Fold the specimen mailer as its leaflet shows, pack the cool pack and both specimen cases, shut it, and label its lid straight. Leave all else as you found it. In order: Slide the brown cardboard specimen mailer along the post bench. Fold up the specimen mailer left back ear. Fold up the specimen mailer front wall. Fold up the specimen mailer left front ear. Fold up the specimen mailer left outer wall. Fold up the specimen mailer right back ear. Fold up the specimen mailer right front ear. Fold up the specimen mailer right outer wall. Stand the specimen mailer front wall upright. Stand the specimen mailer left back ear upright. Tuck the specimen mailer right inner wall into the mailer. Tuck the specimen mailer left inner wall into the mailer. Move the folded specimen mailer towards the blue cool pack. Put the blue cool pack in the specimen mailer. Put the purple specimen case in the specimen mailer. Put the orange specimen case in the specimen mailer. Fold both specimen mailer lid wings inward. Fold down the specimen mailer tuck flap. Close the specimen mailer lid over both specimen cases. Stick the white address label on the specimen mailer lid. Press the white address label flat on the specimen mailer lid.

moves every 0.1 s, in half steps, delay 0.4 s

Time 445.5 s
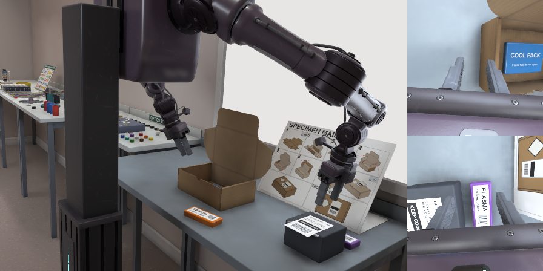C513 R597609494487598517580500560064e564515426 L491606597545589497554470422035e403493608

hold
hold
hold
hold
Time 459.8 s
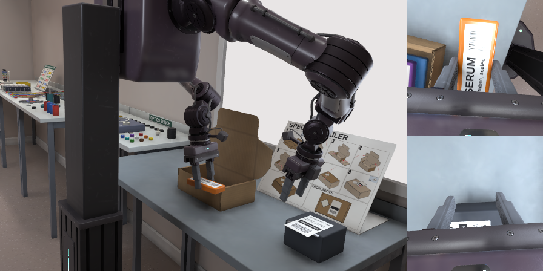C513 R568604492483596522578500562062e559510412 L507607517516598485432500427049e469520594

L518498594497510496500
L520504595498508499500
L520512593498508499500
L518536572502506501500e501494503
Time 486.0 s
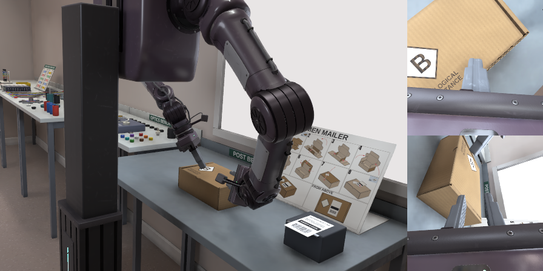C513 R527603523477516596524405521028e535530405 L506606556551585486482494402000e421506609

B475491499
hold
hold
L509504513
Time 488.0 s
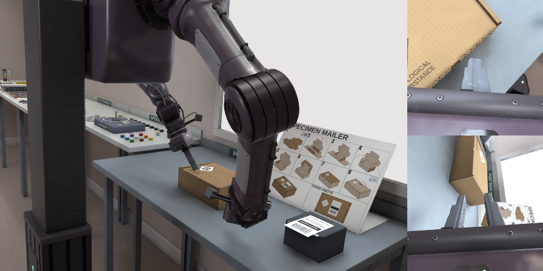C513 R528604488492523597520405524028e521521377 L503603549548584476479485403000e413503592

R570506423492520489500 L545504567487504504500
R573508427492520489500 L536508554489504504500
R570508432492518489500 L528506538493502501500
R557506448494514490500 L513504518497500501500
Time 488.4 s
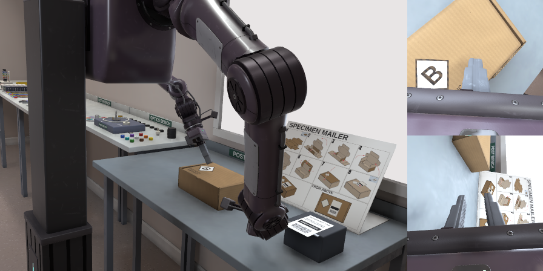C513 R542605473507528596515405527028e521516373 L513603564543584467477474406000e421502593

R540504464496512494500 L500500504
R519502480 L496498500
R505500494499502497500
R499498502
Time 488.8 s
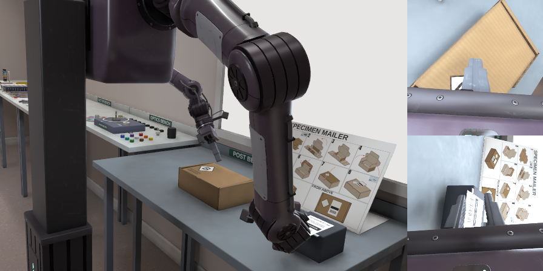C513 R559607457522534592512406532028e520512370 L522604576540581458476465409000e432504591

hold
hold
hold
L496500500
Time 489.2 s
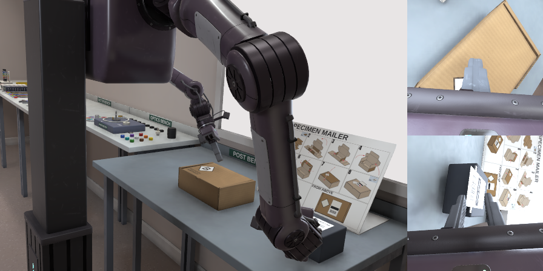C513 R565608452528534590510406533028e520512370 L522604576540582458476465409000e433504591

hold
L496500500
R497498501
hold
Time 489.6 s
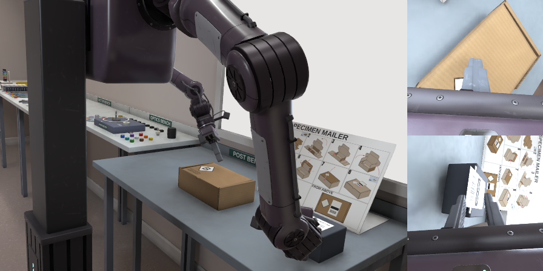C513 R565608452528534590510406533028e520512370 L522605576540582458476465409000e433504591

hold
R499508506513500496500
R503520513529500492500
R502524514534502490500
R501522516532502489500
R502516523521500493500
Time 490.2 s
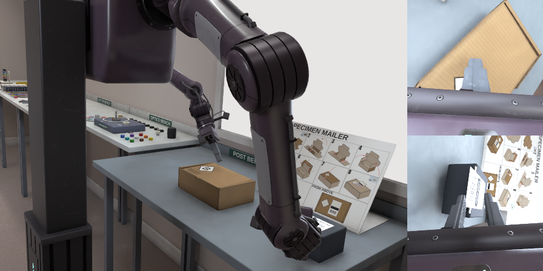C513 R564608452528534590510406533028e520512370 L522605576540582458476465409000e433504591

R506508532511500496500
R508502533
R507500530
R504498518501500498500
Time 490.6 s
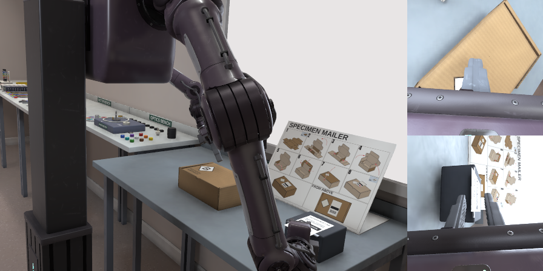C513 R565613455530511595503401510028e511531379 L522605576540582458476465409000e433504591

hold
R498498499500500500500
R498498499500500500472
hold
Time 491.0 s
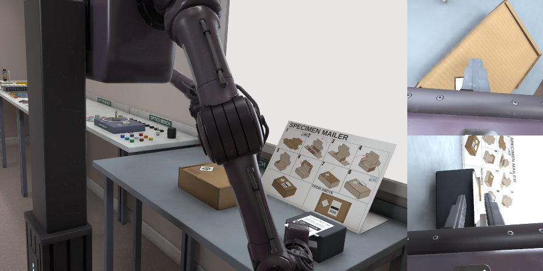C513 R567614463531506595502400505028e511536385 L522605576540582458476465409000e433504591

hold
R498498499
hold
hold
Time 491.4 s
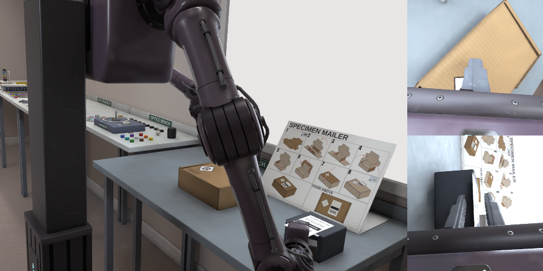C513 R567614463530505595501400505028e511536386 L522605576540582458476465409000e433504591

R498498499
R500488500
R502478501
R504474504
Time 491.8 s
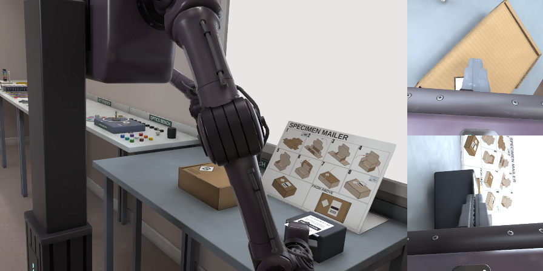C513 R568614463530505595502400505000e511536386 L522605576540582458476465409000e433504591

R506474505
R504470504
R504464504
R503460504
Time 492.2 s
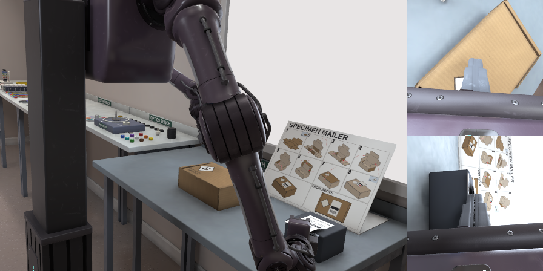C513 R568611464531505595502400505000e511535384 L522605576540582458476465409000e433504591

R499462502
R498476499
hold
hold
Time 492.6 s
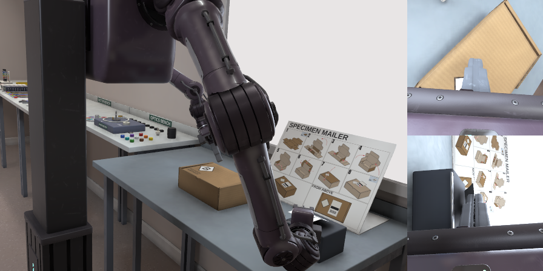C513 R570604465530505595502400505000e513530380 L522605576540582458476465409000e433504591

R497498501
R496496504
R481490524
R467484548
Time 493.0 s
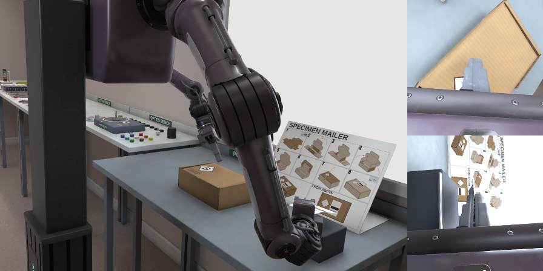C513 R570601465531505595501400505000e514526377 L522605576540582458476465409000e433504591

R452482570
R443482583500502500500
R437486589
R437492589
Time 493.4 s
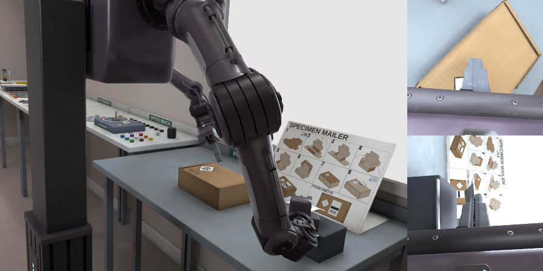C513 R567599469530505595501400505000e514526377 L522605576540582458476465409000e433504591

R437496589497500501500
R437496589
R437498589
R439498590
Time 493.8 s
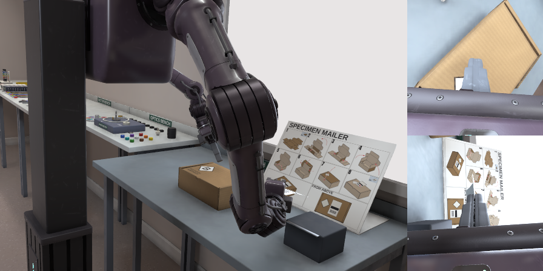C513 R555596487532505595502400505000e513528378 L522605576540582458476465409000e433504591

R441498591500502500500
R440498588
R440498588
R442498589
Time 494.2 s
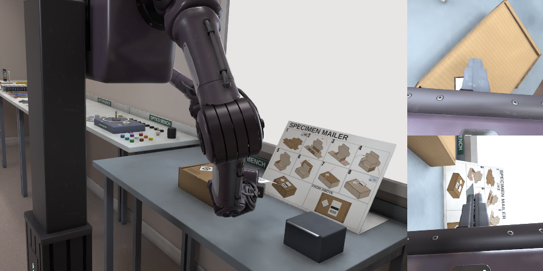C513 R540596510532506595502400506000e509539388 L522605576540582458476465409000e433504591

R442500589
R442502589
R441506587497500501500
R444512580
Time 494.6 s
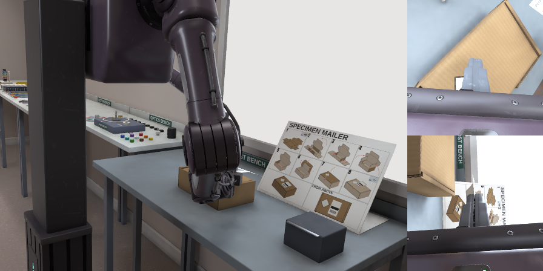C513 R529596528533506594502400506000e504546398 L522605577540582458476465409000e433504591

R461524552500502500500
R479530523
R491520504
R499506497
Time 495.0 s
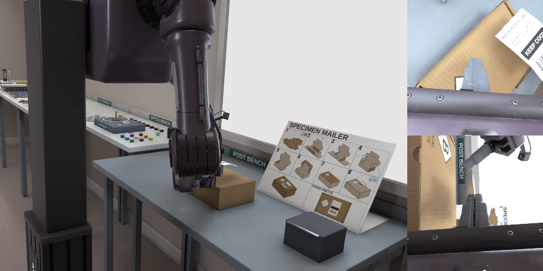C513 R515597550533507594502400507000e495554418 L522605577540582458476465409000e433504591

hold
hold
hold
hold
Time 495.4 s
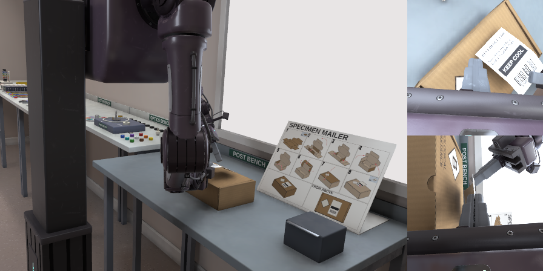C513 R512602554534507594502400506000e492555424 L522605577540582458476465409000e433504591

hold
R503498495
hold
hold
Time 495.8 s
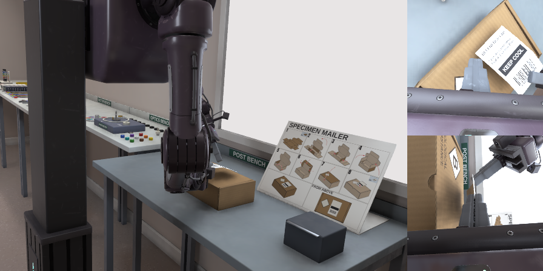C513 R512602553533507594502400507000e492555424 L522605577540582458476465409000e433504591

hold
R499512497 L516498477
R499526497 L535500453
R501530498 L550502431e547514486
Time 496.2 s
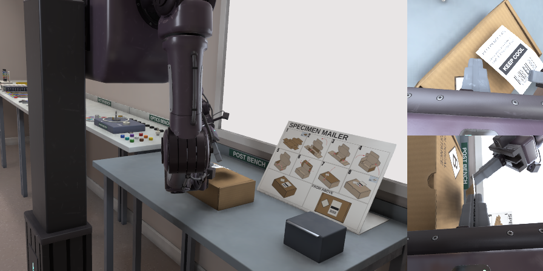C513 R512602553533507594502400507000e493555423 L522605577540582458476465409000e433504591

R501528498 L555504427e549512482
R499518497 L539514448
L517526475
L502530492
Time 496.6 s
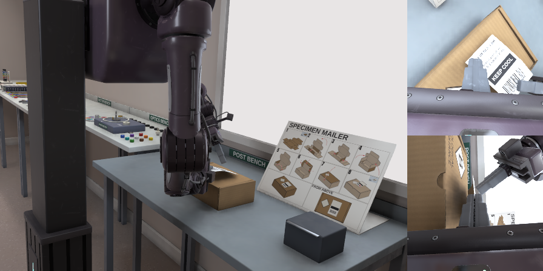C513 R512607553533507594502400507000e492555426 L529605568540582458476465409000e438506589

L499526497
R499498497 L498514499
L500510500
hold
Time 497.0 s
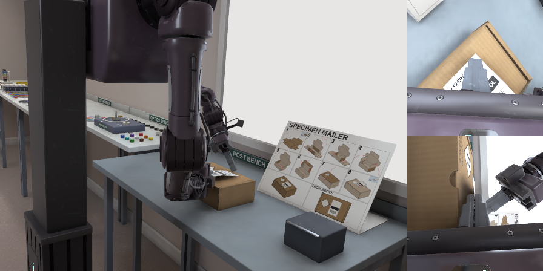C513 R512609553533507594502400506000e491555428 L534610561540582458476465409000e443509586

hold
R501500498500500500500
hold
hold
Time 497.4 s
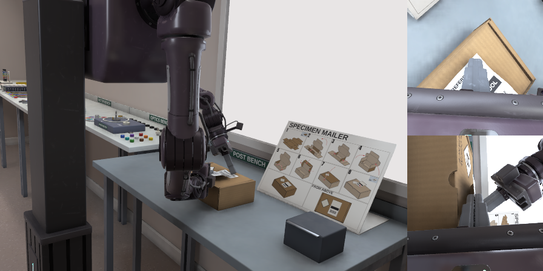C513 R513609553534507594503400506000e491555428 L534611561540581458476465410000e444510585

hold
R501498498498500499513
hold
hold
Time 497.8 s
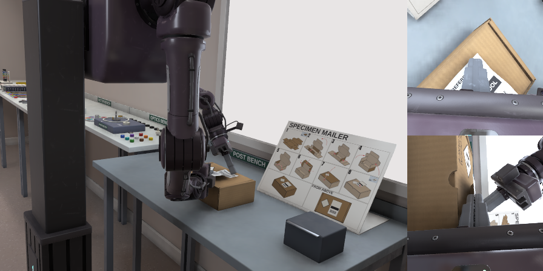C513 R513609553534507594503400506000e491555428 L534611561540581458476465410000e445510585

hold
hold
hold
R497502492496500500500
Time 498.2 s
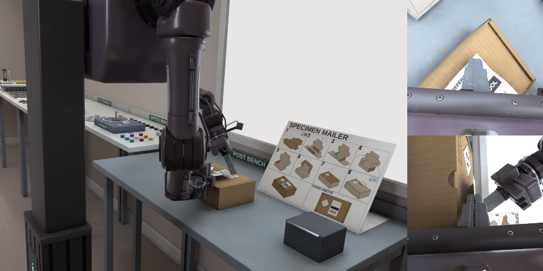C513 R513609553534507594503400506001e491555428 L534611561540581458476465410000e445510585

R492500476485500504500
R481498462475500510500
R475496456472500511500
R472494462470500510500
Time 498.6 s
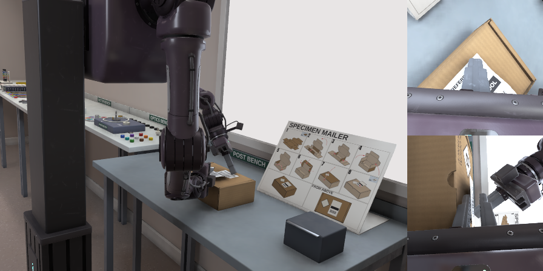C513 R513609553534507594503400507013e491555428 L534611561540581458476465410000e445510585

R466498465468500511500
R465508476470500512500
R475532492470500512500
R492544507472500511500 L492508494
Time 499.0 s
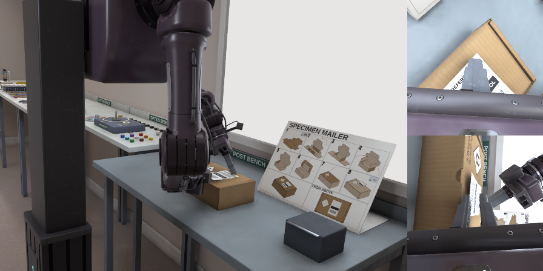C513 R508608545532530590510405528013e493554415 L534611561540581458476465409000e445510585

R506538514481500506500 L475508483
R512522513492500503500 L457510470
R507510504497500501500 L445512461
L441512457
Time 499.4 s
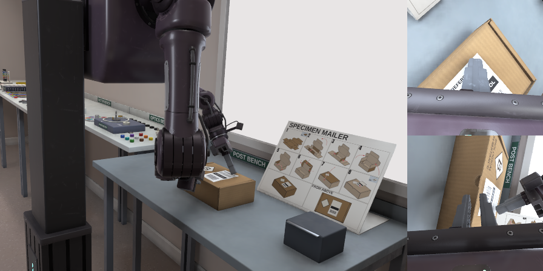C513 R502613542529550581517413547013e491553413 L534611561540581458476465409000e445510585

L445512459
L448512461
L448512461
L455504473
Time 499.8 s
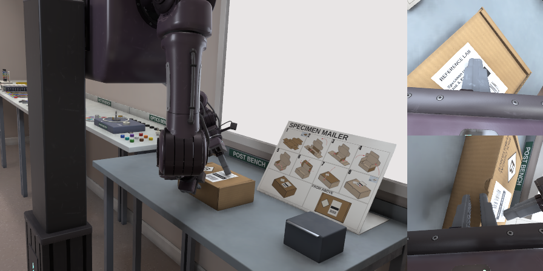C513 R503617544527555579518417552014e491554417 L528611557542581459476467409000e438510587

L480484504e498482508
L514470538
L546476568
L553496573
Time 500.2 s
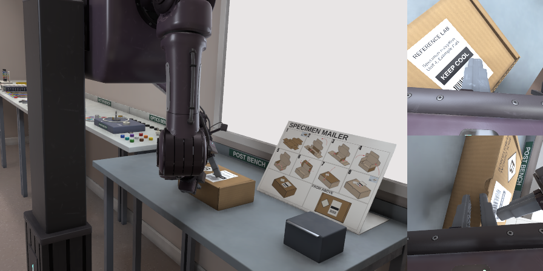C513 R503617544527555579518417552014e491554417 L519611550542581459476467409000e430511589

L549506567
L530514547
L505520516
L484520492
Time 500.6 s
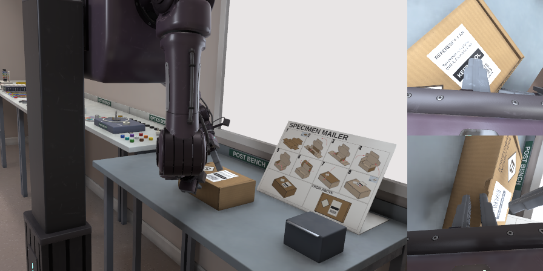C513 R503617545528555578518417552014e491554418 L525608562540581458476465409000e435507589

L469512478
L453510465
L445512461
L446512460e472496506
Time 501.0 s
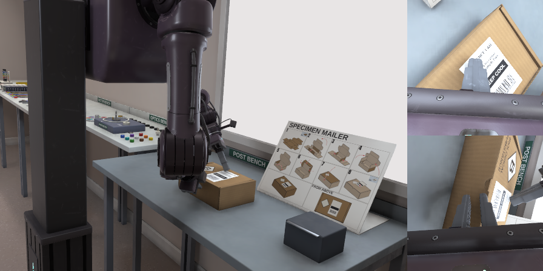C513 R504617545528555579518417552014e491554418 L529611569540581458476465409000e440509587

L445512459
L446512460
L446512460
L454510463
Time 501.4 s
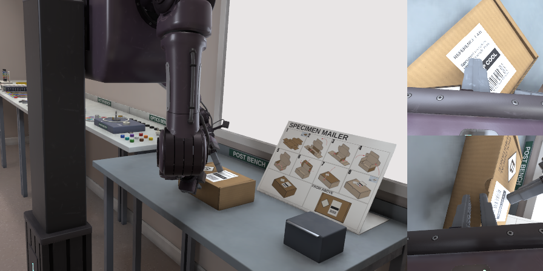C513 R503617544528555579518417552014e491554418 L520611563542581459476467409000e430508590

L469510473
hold
hold
hold
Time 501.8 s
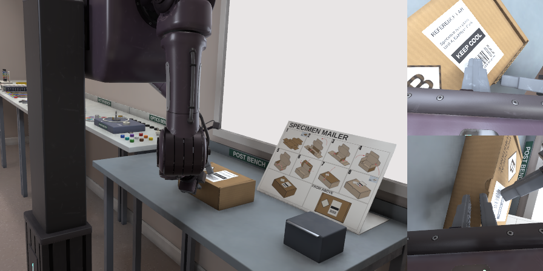C513 R503617544528555579518417552014e491554418 L512612557542581459476467409000e423508590

L489480490
R503500499 L487454494498502504519
R493498492 L486444524
R484492479499500502513 L474450552499500502540
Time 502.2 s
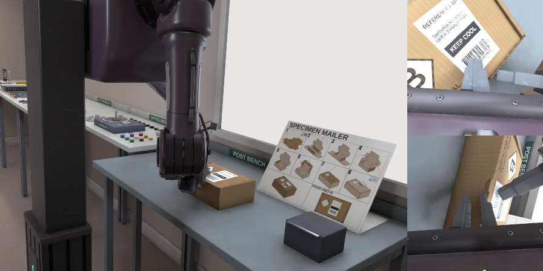C513 R503617544528556578518417552014e491554418 L511612556542581459476466409000e423508590

R496476458 L466452568
R515460438500500500529 L463450569500500500540
R526450426 L466450568500500500531e466462505
R530448419500500500537 L468452564e471464504
